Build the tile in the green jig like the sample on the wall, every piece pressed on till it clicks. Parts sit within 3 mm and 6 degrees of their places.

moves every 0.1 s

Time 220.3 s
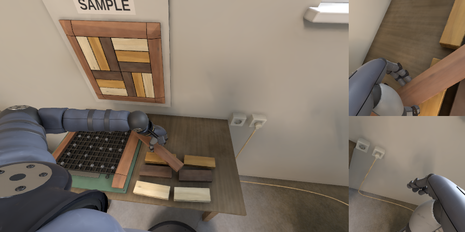C547 R615565267500600500542500591096t515488623i521606624m504606625r487607622l472604602e626550174 L479644337482597483432475431045t515483624i524424626m507424626r490457556l478458551e393572314 E524547

L479500491499518500500
L479499491500518500500
L479499491500519500500
L479499491500519500500
L479500491500519500500
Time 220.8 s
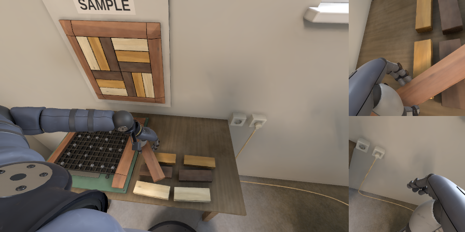C547 R615565267500600500542500591096t515488623i521606624m504606625r487607622l472604602e626550174 L467644333477597490412475459045t515483624i524424626m507424626r490457556l478458551e385564307 E524547

L480500492500519500500
L480500492500519500500
L479499491500518500500
L478499491500518501500
L479500491500519501500
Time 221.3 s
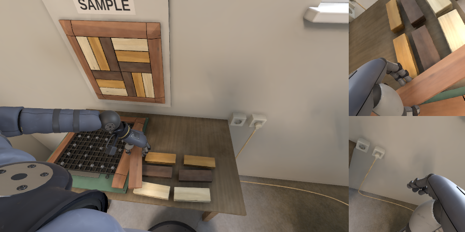C547 R615565267500600500542500591096t515488623i521606624m504606625r487607622l472604602e626550174 L456644329475597498404475491045t515483624i524424626m507424626r490457556l478458551e379558300 E524547

L479500491499519500500
L479500491499519500500
L478500492500519500500
L479500491500519500500
L479499491500519500500
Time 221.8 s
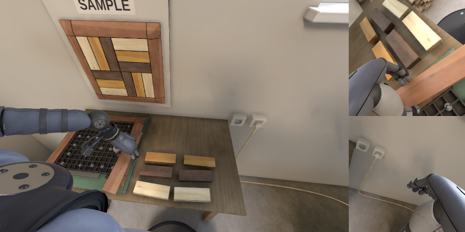C547 R615565267500600500542500591096t515488623i521606624m504606625r487607622l472604602e626550174 L445644324476597507406475525045t515483624i524424626m507424626r490457556l478458551e376553294 E524547

L479499491500519500500
L478500491500519501500
L478500491500519501500
L479500491500519500500
L479499492500519500500
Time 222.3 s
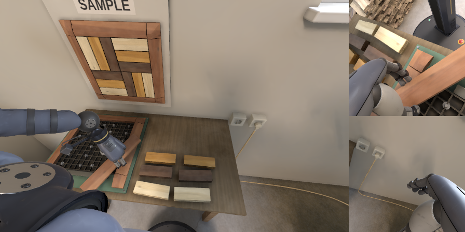C547 R615565267500600500542500591096t515488623i521606624m504606625r487607622l472604602e626550174 L433644320479597515421474555045t515483624i524424626m507424626r490457556l478458551e374548290 E524547

L478499492500519500500
L478500491500519500500
L479500491499518500500
L479499491500518501500
L478499492500519501500e497494491
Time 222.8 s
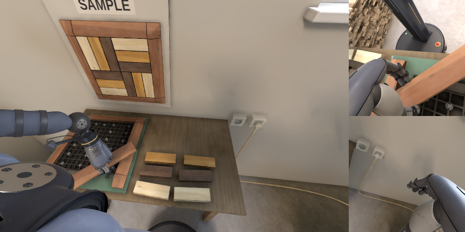C547 R615565267500600500542500591096t515488623i521606624m504606625r487607622l472604602e626550174 L422644316486597521445474579045t515483624i524424626m507424626r490457556l478458551e373543286 E524547

L478500491500519500500e497495490
L479500492500519500500
L478500491500518501500
L479499492500518501500
L478499492499519500500
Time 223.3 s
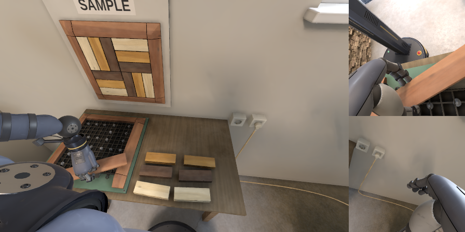C547 R615566267500600500542500591096t515488623i521606624m504606625r487607622l472604602e626550174 L410644312493597525475474593045t515483624i524424626m507424626r490457556l478458551e371540281 E524547

L478500491499519500500
L479500491500518500500
L481499492500517500500
L484500494500514501500
L488503496500510501500
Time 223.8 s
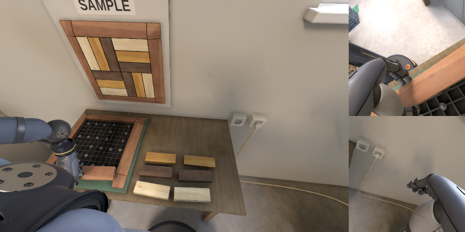C547 R615566267500600500542500591096t515488623i521606624m504606625r487607622l472604602e626550174 L400645307501597525506475597045t515483624i524424626m507424626r490457556l478458551e371535277 E524547

L493503498500506500500
hold
hold
hold
L500505499499500501500
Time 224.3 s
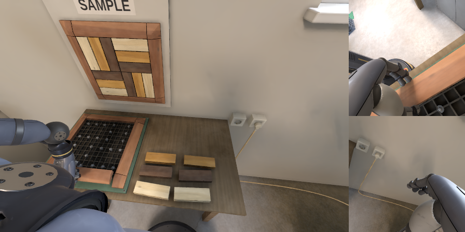C547 R615566267500600500542500591096t515488623i521606624m504606625r487607622l472604602e626550174 L398646307503597525511475596045t515483624i524424626m507424626r490457556l478458551e371535277 E524547

L500511499497500502500
L500514500
L500514501
L500511500
L500508499t500478496i499511498m499512497
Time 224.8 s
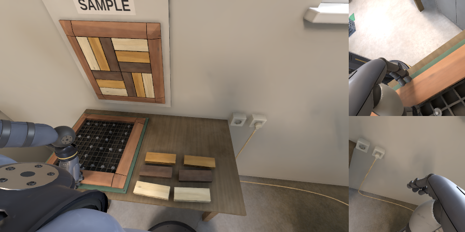C547 R615566267500600500542500591096t515488623i521606624m504606625r487607622l472604602e626550174 L398653307501597522512478597045t515483624i524424626m507424626r490457556l478458551e372539282 E524547

Lt500492499i500504499m500504499
Lt500501500i500499500m500499500
Lt500502500i500498500m500498500
Lt500502500i500497500m500497500
Lt500503500i500496500m500496500
Lt500504500i500496500m500496500r500500503l501502503
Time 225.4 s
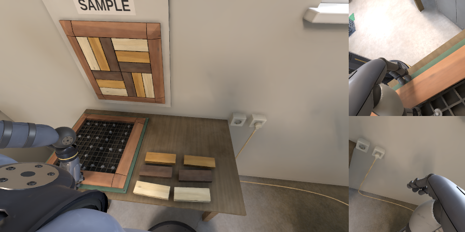C547 R615566267500600500542500591096t515488623i521606624m504606625r487607622l472604602e626550174 L398653307501597523512478597054t515488625i524419625m506419626r490457556l478458551e372540283 E524547

Lt500502500i500498500m500498500r500501504l500501503
L500498501r500502507l500501504
L500489502t500499500r500501504
L500481506r500499503
L502482517r500500502l501502503
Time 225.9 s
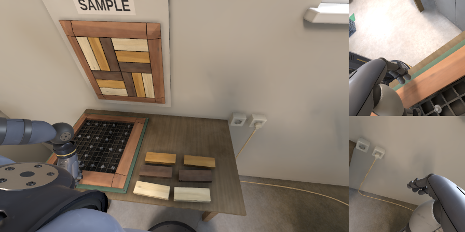C547 R615566267500600500542500591096t515488623i521606624m504606625r487607622l472604602e626550174 L398648309501597523512477597056t515489625i524418625m506418626r490458563l478460556e372538281 E524547

L503488528500500499500r500500502
L503499525l501501503
L502508516r500501501
L501513507r500501501
L500514502r500501501
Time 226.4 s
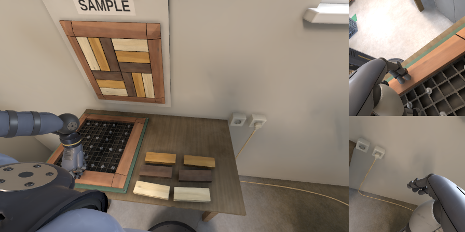C547 R615566267500600500542500591096t515488623i521606624m504606625r487607622l472604602e626550175 L399648317501598521512479597055t515489625i524419625m507418624r490460565l479461559e372542285 E524547

L500514502501500499500
hold
hold
Li500496501m499496503
L500510505i500498501m500498502
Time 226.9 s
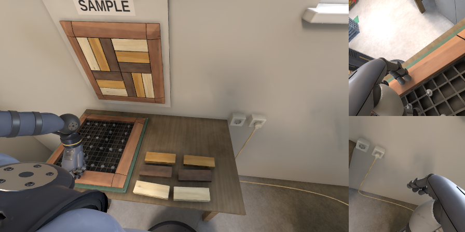C547 R615566267500600500542500591096t515488623i521606624m504606625r487607622l472604602e625550175 L398648317501598519512481597053t515489625i524421625m507420624r490460566l479461559e372543286 E524547

L500500505t500499500
L503491504i500497501
L518489498501500500500i500499500m499499501
L535490490498501500500t500499500i500501500m499500500
L548495486497501500500m500501500
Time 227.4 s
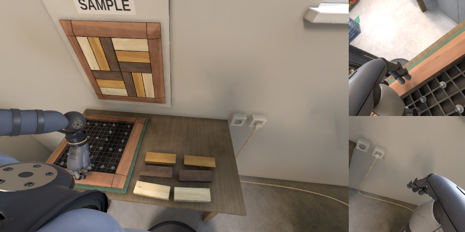C547 R615565267500600500542500591096t515488623i521606624m504606625r487607622l472604602e626550174 L409644315502598519512481597054t515488625i524419626m506418626r490460566l479461559e373543286 E524547

L552498485496501501500
L553500486496501501500
L552501487495501500500
L552501486495501500500
L553500485495500500500
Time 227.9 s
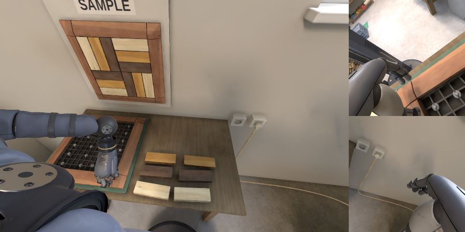C547 R615565267500600500542500591096t515488623i521606624m504606625r487607622l472604602e626550174 L437644306501599510514489598053t515487625i524419626m506419626r490460566l479461559e379557298 E524547

L554500485495500500500e527533533
L553500485495501501500
L552500486496501501500
L552501485495501500500
L549503486495501500500
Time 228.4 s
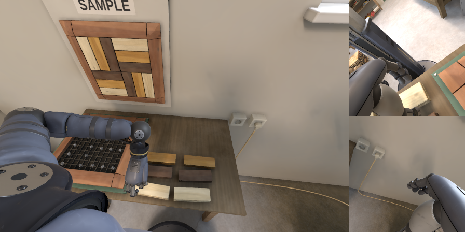C547 R615565267500600500542500591096t515488623i521606624m504606625r487607622l472604602e626550174 L466644297500600501516499599053t515487625i524419626m506419626r490460566l479461559e396576315 E524547

L543507488496501500500
L529512492
L515515495499500500500
L505510498
L501504500
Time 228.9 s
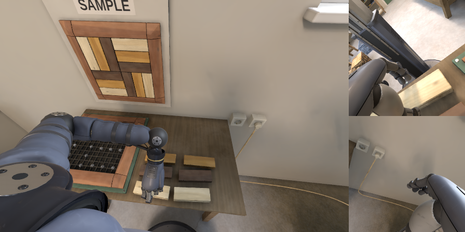C547 R615565267500600500542500591096t515488623i521606624m504606625r487607622l472604602e626550174 L477650294499600498517502599053t515487625i524419626m506419626r490460566l479461559e409586320 E524547

hold
hold
L500506500
L500511499500500499500
L499512499
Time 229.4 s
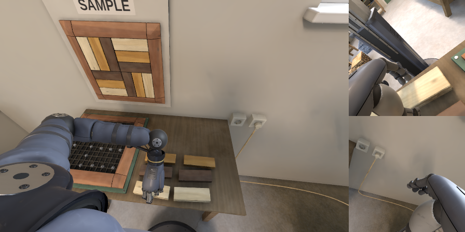C547 R615566267500600500542500591096t515488623i521606624m504606625r487607622l472604602e626550174 L477653294500600498517502599053t515487625i524419626m506419626r490460566l479461559e409587320 E524547

L499509500
L500505500
hold
hold
Lt500496500i500504500m500505500
Lt500488500i500512500m500513500
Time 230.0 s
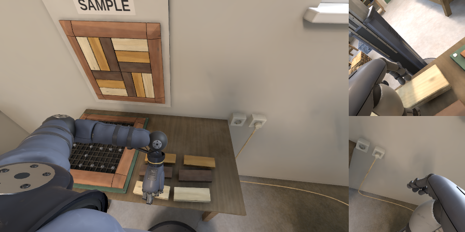C547 R615566267500600500542500591096t515488623i521606624m504606625r487607622l472604602e626550174 L477655294500600498517502599051t515487625i524420626m506420626r490460566l479461559e409588320 E524547

Li500512500
L500501500t500500499i500501499m500501499
Lt501488498i499504499m500504498r500500499l500500499
Lt502476495i498509498m499509496r500500497l500500498
L500498500t502469492i498514497m499514495l501500497
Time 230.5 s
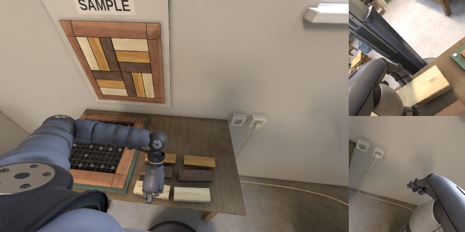C547 R615566267500600500542500591096t515488623i521606624m504606625r487607622l472604602e626550174 L477655294500600498517502599042t515483624i524426626m506426626r490460565l479461558e409588320 E524547

L499489500t502471492r500500497
L498480501499499500500t502470492i499516496m500515495r500500497l501499497
L494478505499494500500r500500497
L489481509499488500500r500500497l500500498
L484488511498485500500r500499497l500500498
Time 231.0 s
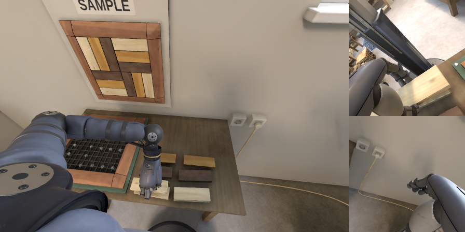C547 R615566267500600500542500591096t515488623i521606624m504606625r487607622l472604602e626550174 L474646296500600497508503600041t515482624i524426625m507426625r490460560l479460554e404582319 E524547

L482496513498483500500
L482500513498482500500
L482500513497482500500r500499498l500499499
L482500513498483500500
L482500513498483500500
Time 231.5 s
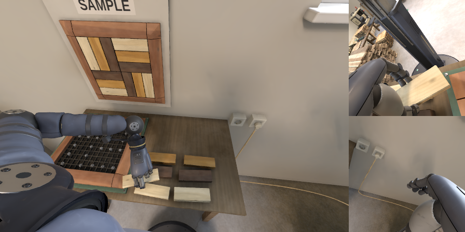C547 R615566267500600500542500591096t515488623i521606624m504606625r487607622l472604602e626550174 L465645303502600493476507597041t515482624i524426625m507426625r490459557l479460552e391573311 E524547

L482500513498482499500r499499499l500499499
L482500513498482499500
L482500513498482499500
L482500513498483499500
L482500513499483499500
